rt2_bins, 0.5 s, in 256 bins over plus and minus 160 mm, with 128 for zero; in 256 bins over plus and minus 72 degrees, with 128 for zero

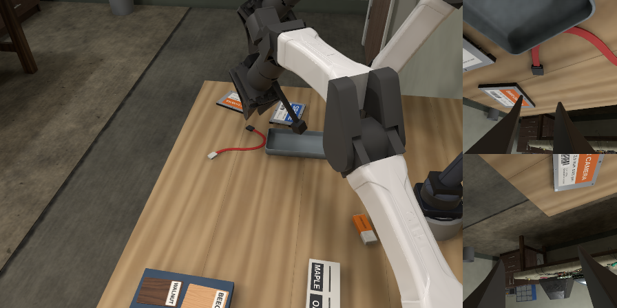R 341 -407 144, 61 -32 -73, 43 90 -4, 75. L 345 -231 61, 38 -45 -81, 79 61 3, 35. Camera 287 530 598, 11 -75 -65, -99 -12 -4

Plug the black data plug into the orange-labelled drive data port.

0 128 128 128 128 128 128 0 131 120 112 126 130 135 136
